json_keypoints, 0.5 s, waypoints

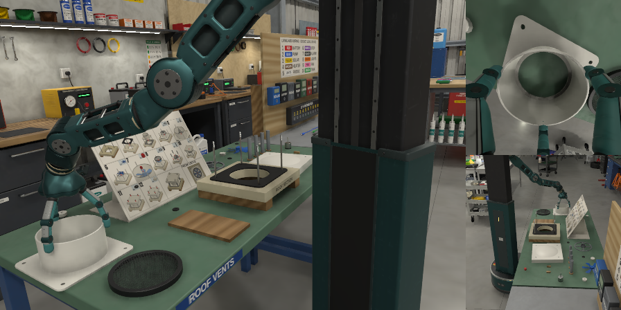R 434 -413 875, 0 0 -100, -27 96 0, 142, tips 0 -80 153, 68 39 153, -69 40 152. Base. Camera 544 431 1233, -55 -79 -26, -81 58 -6
{"arm": {"points": [433.7, -413.2, 995.1, 455.6, -491.1, 875.1, 412.4, -335.1, 875.1], "thumb": [0.0, -79.9, 152.7], "index": [68.0, 39.3, 152.8], "middle": [-68.7, 39.6, 152.4]}, "base": [0.0, 0.0, 0.000]}

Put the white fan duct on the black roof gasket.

{"arm": {"points": [412.1, -417.3, 1052.0, 428.8, -488.6, 931.8, 395.9, -345.2, 932.2], "thumb": [0.0, -70.3, 154.7], "index": [44.1, 25.3, 156.8], "middle": [-43.7, 24.7, 156.4]}}
